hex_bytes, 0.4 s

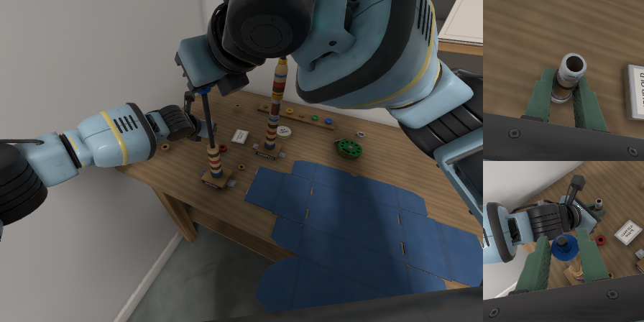R -71 161 331, -47 65 60, 79 -1 62, 29. L -113 426 531, 28 64 71, 93 0 -37, 22. Base. Head -6 49. Camera 1259, 0 75 66, 100 0 0

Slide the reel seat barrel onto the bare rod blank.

4CD7F6AAB8118027EFC56800800800800800800D82800800800800800
